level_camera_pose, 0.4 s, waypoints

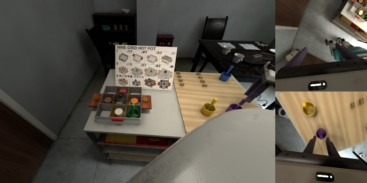R 565 416 383, 0 100 0, 59 0 81, 44. L -396 76 -73, 0 100 0, 82 0 57, 128. Base. Head -34 45. Camera 573, 0 70 71, 100 0 0
R641604346500600500559500581044 L401519232500600500582500557128 B500500500 E500500

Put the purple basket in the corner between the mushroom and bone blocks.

R642614346500600500559500581044 E501500
